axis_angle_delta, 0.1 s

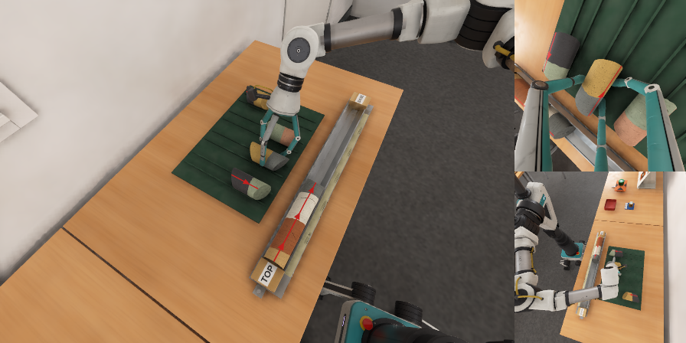R 570 -317 18, 6 40 -91, -12 -91 -41, 53, tips 0 -39 200, 23 18 200, -23 18 200. Base. Camera 445 49 584, 21 -46 -86, -92 -39 -1

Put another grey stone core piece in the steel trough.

position: -0.1 0.0 0.4; rotation: -0.99 0.16 0.00 13.2; gripper: 3.8; thumb: 0.0 2.5 -0.4; index: 0.4 -1.2 -0.1; middle: -0.4 -1.2 -0.1
base: 0.0 0.0 0.0
